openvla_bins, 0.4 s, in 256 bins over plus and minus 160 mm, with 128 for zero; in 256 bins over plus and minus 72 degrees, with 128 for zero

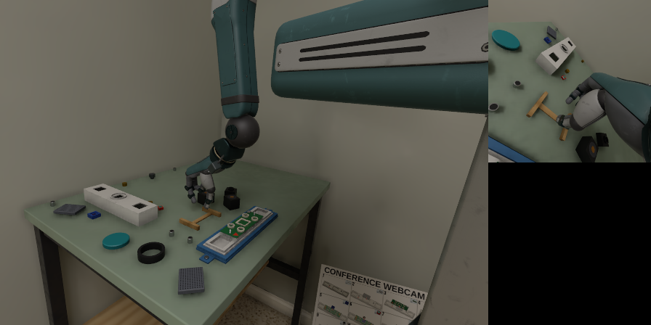R -117 103 655, -5 94 34, -83 -23 50, 17, tips 15 23 124, 16 69 125, 6 43 73. Base. Camera 1133, 8 -96 -26

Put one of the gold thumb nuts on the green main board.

56 115 153 120 132 134 35 128 128 128 128 128 128 128 129 128 128 128 128
